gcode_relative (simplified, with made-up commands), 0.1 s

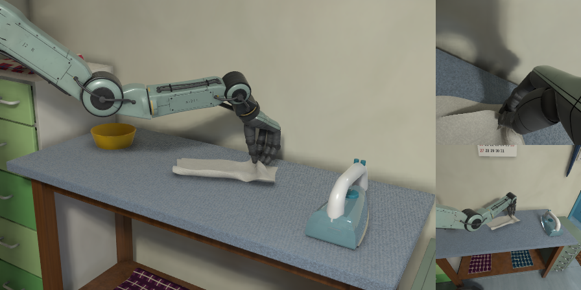R 655 -491 42, 0 0 -100, 96 -28 0, 0, tips 22 50 149, 27 63 151, 6 59 150, -16 58 146. Camera -582 -1088 560, 81 48 -33, 52 -85 2

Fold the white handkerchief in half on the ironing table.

M100 (thumb) -2.4 -26.0 7.0
M100 (index) 0.0 16.1 3.0
M100 (middle) 0.0 10.0 0.0
M100 (ring) 0.0 7.1 0.0
